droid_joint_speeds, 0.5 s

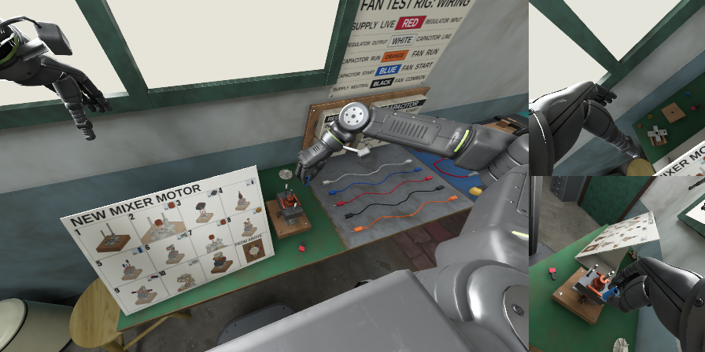R joints 96 75 -100 111 124 -65 -63, 418 -253 989, -1 3 -100, 1 100 3, 7, tips 12 28 104, 20 48 106, 6 47 105, -8 35 48, -18 35 43. L joints 149 44 -124 109 100 -68 59, 499 176 1219, 0 0 -100, -100 0 0, 81, tips 13 10 103, 18 -89 104, 3 -90 105, -11 -90 102, -24 -88 86. Torso joints 723. Base. Camera 128 -25 1391, 63 -20 -75, -31 -95 0

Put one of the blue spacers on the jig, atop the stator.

[-0.01, -0.22, -0.03, -0.05, -0.04, 0.12, 0.12, 1.00, 0.000, 0.000, 0.000, 0.000, 0.000, 0.000, 0.000, 0.000, 0.000, 0.000, 0.000, 0.000, 0.000, 0.000, 0.000, 0.00, 0.00, 0.00, 0.00, 0.00, 0.00, 0.00, 0.00, 0.000, 0.000, 0.000, 0.000, 0.000, 0.000, 0.000, 0.000, 0.000, 0.000, 0.000, 0.000, 0.000, 0.000, 0.000, -0.001, 0.000, 0.000, 0.000]
